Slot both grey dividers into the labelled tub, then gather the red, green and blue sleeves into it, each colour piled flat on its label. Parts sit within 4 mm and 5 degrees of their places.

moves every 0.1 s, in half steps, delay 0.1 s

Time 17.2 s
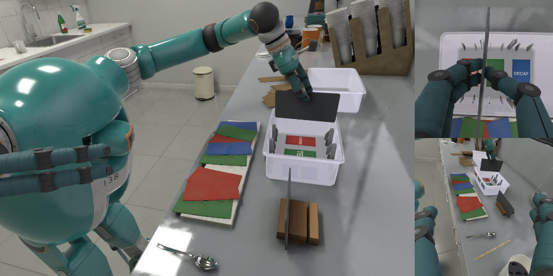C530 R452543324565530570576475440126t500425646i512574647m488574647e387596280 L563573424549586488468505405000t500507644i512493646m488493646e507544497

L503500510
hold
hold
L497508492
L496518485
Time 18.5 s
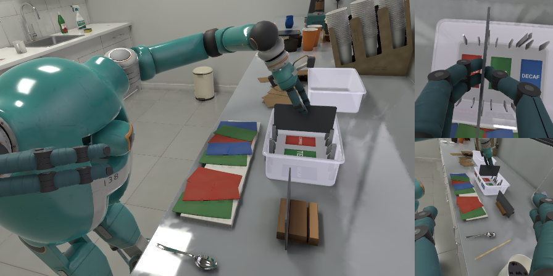C530 R452543324565530570576475440126t500425646i512574647m488574647e387596280 L563585425549587491472506404000t500507644i512493646m488493646e507549498

L500552500
L500546500
L500532500
L500522500
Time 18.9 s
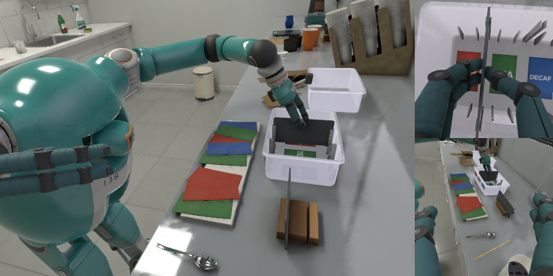C530 R452543324565530570576475440126t500425646i512574647m488574647e387596280 L563594425550586491472506404000t500507644i512493646m488493646e507554499

L500510500
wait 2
Lt500484492i500513493m500513494
Lt500495498i500505498m500505498
Lt500501500i500499500m500499500
L500502500t500502500i500498500m500498500
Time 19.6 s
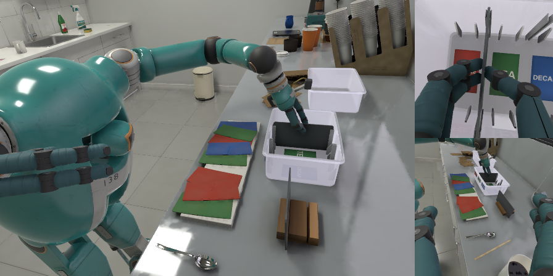C530 R452543324565530570576475440126t500425646i512574647m488574647e387596280 L563598425550586491472506404000t500507645i512493646m488492646e507555499

Lt500503500i500497500m500497500
Lt500504500i500496500m500496500
Lt500505500i500495500m500495500
Lt500504500
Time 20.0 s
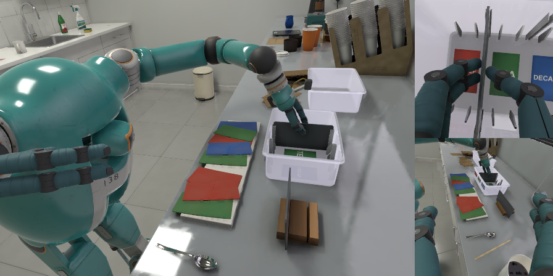C530 R452543324565530570576475440126t500425646i512574647m488574647e387596280 L563598425550586491472506404006t500512645i512489646m488488646e507555499

Lt500503500
hold
L500496500
L500482500
